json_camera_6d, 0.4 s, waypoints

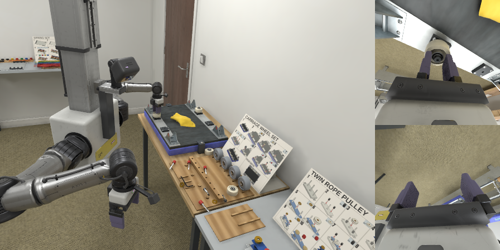R -190 264 803, -7 88 46, -23 43 -87, 94. L -225 -106 1911, -7 88 46, 67 38 -63, 27. Base. Camera 932, 7 -88 -46
{"right": {"position": [-0.190, 0.264, 0.803], "rotation": [0.970, 0.167, -0.177, -0.234, 0.435, -0.870], "gripper": 0.094}, "left": {"position": [-0.225, -0.106, 1.911], "rotation": [0.735, -0.266, 0.623, 0.674, 0.383, -0.632], "gripper": 0.027}, "base": [0.000, 0.000, 0.000]}

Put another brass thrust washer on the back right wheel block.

{"right": {"position": [-0.190, 0.263, 0.803], "rotation": [0.970, 0.167, -0.177, -0.234, 0.434, -0.870], "gripper": 0.094}, "left": {"position": [-0.224, -0.118, 1.904], "rotation": [0.735, -0.266, 0.624, 0.675, 0.382, -0.631], "gripper": 0.027}, "base": [0.000, 0.000, 0.000]}
